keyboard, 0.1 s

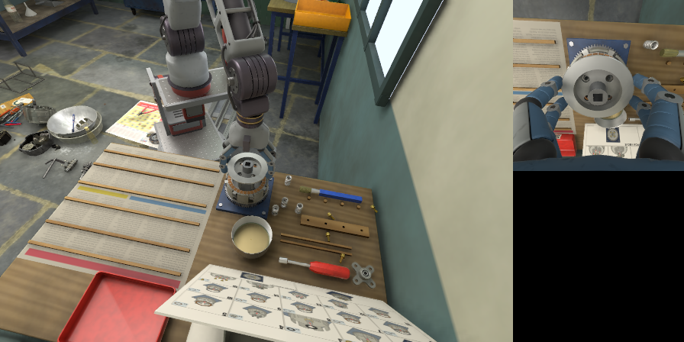R 4 499 426, 0 100 -4, 99 -1 -12, 99, tips 19 -59 147, 18 57 147, -18 57 147, -18 -58 147. Camera 626, 4 77 64, 100 -5 0

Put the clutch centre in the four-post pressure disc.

> f1 s1 x15
